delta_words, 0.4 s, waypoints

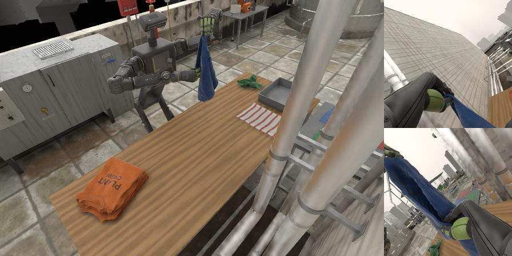R 16 659 1249, 59 13 80, 81 -9 -58, 0, tips 17 38 126, 21 53 126, 5 51 127, -13 47 122, -28 49 110. L 51 434 1233, -17 63 -76, 32 76 56, 0, tips 15 -41 125, 22 -53 126, 2 -46 125, -12 -46 121, -28 -49 109. Base. Camera 1113, -3 68 73, 100 4 0

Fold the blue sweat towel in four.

R left 14 up 1 near 16 tipnear 10 cw 7 tipleft 1t503536482i499481491m500487493r500500500l500501500 L right 5 down 13 away 7 tipaway 1 ccw 6 tipright 1 open 1t504468484i497521491m502508495r500499500l500499500 B500500500
